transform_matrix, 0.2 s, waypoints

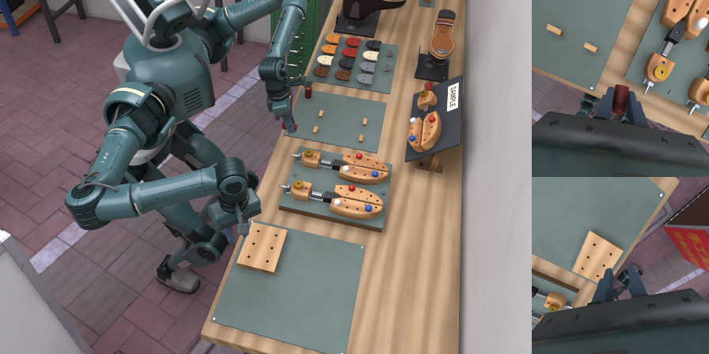R 392 -396 130, 0 0 -100, -67 -74 0, 26. L 387 56 95, 27 8 -96, 27 -96 0, 23. Base. Camera 681 -991 1058, -23 63 -74, 94 33 -1
right matrix: 0.744 -0.668 0.000 0.392 -0.668 -0.744 0.000 -0.396 0.000 0.000 -1.000 0.130; gripper: 0.026
left matrix: 0.925 0.266 0.270 0.387 0.254 -0.964 0.077 0.056 0.281 -0.002 -0.960 0.095; gripper: 0.023
base: 0.000 0.000 0.000

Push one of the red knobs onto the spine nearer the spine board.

right matrix: 0.749 -0.663 -0.007 0.392 -0.663 -0.749 0.000 -0.396 -0.005 0.004 -1.000 0.130
left matrix: 0.868 0.123 0.481 0.382 0.111 -0.992 0.054 0.011 0.484 0.006 -0.875 0.065; gripper: 0.014
